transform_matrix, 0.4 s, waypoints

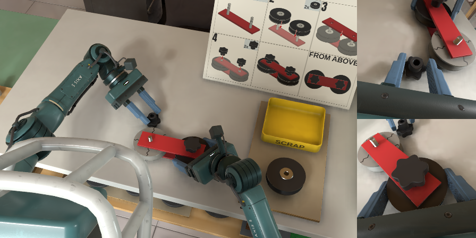R 491 -31 20, 47 68 -57, 82 -57 0, 89. L 573 107 28, -32 -78 -53, -93 38 -1, 36. Camera -56 -189 922, 57 20 -80, 28 -96 -3
right matrix: 0.327 0.820 0.471 0.491 0.465 -0.573 0.675 -0.031 0.823 -0.002 -0.568 0.020; gripper: 0.089
left matrix: -0.206 -0.926 -0.315 0.573 -0.493 0.377 -0.784 0.107 0.845 -0.006 -0.534 0.028; gripper: 0.036

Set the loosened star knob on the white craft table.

right matrix: 0.325 0.822 0.467 0.491 0.466 -0.569 0.678 -0.032 0.823 -0.002 -0.568 0.021; gripper: 0.081
left matrix: -0.210 -0.924 -0.320 0.573 -0.488 0.382 -0.784 0.107 0.847 -0.009 -0.532 0.027; gripper: 0.014
